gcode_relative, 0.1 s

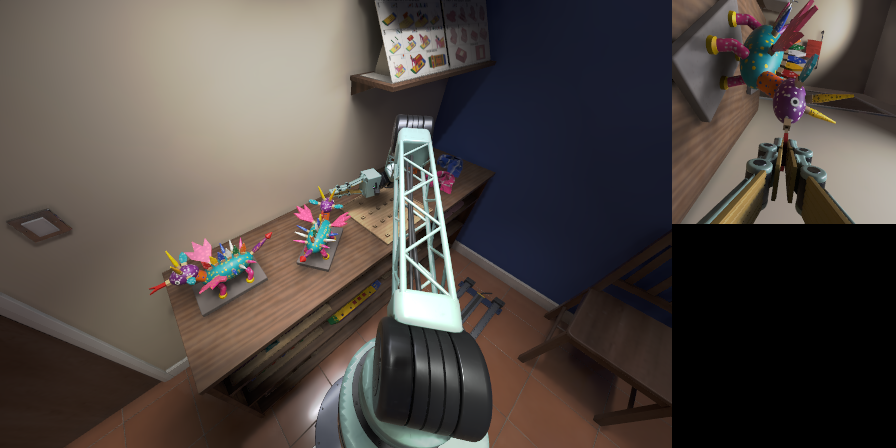R 743 -390 175, 24 97 0, 0 0 100, 5. Camera 44 159 832, 56 -45 -70, -63 -78 0

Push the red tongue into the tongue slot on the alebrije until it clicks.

G91 G1 X-0.7 Y1.2 Z0.0 A0.0 B0.0 C0.0 S0.0
